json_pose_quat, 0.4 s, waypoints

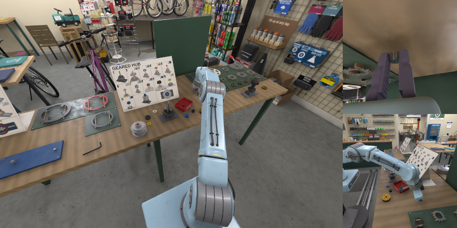R 736 -370 34, 37 -4 -93, 11 99 1, 14. Camera 14 151 641, 65 -29 -71, -41 -91 0
{"arm": {"position": [0.736, -0.370, 0.034], "rotation": [0.191, 0.056, 0.980, -0.008], "gripper": 0.014}}

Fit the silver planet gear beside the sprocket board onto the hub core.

{"arm": {"position": [0.681, -0.266, 0.105], "rotation": [0.185, 0.166, 0.968, -0.027], "gripper": 0.000}}
